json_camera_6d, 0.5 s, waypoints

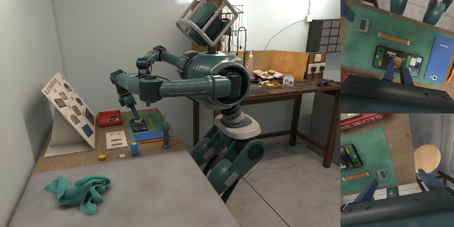R -134 -70 1450, 4 94 33, -25 -31 91, 110. L -165 12 1269, 34 85 41, 29 32 -90, 17. Base. Camera 480, -4 -94 -33
{"right": {"position": [-0.134, -0.070, 1.450], "rotation": [-0.966, 0.126, -0.225, -0.254, -0.313, 0.915], "gripper": 0.110}, "left": {"position": [-0.165, 0.012, 1.269], "rotation": [0.893, -0.429, 0.137, 0.290, 0.315, -0.903], "gripper": 0.017}, "base": [0.000, 0.000, 0.000]}

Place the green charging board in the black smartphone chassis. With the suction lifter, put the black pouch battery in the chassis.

{"right": {"position": [-0.134, -0.069, 1.449], "rotation": [-0.966, 0.127, -0.225, -0.254, -0.309, 0.916], "gripper": 0.109}, "left": {"position": [-0.163, 0.021, 1.272], "rotation": [0.908, -0.399, 0.131, 0.282, 0.348, -0.894], "gripper": 0.000}, "base": [0.000, 0.000, 0.000]}
